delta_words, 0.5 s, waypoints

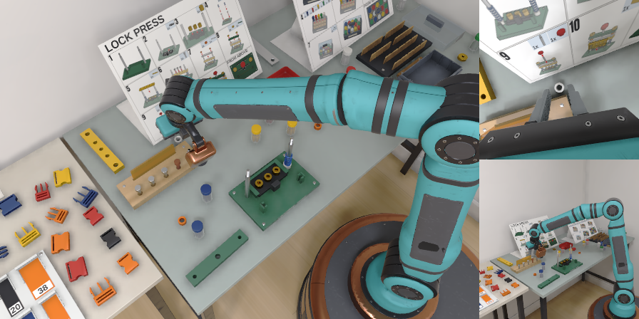R -167 901 656, -18 94 27, 83 0 55, 33. Camera 949, 0 84 54, 100 0 0

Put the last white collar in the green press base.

R right 2 down 30 ccw 3
